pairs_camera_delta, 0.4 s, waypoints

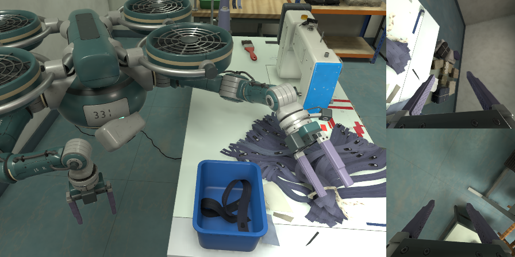R -265 237 841, 0 78 63, 93 -22 28, 80. L 297 123 648, 39 86 -33, 20 -42 -88, 80. Camera 1426, 0 -78 -63

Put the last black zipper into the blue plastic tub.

done
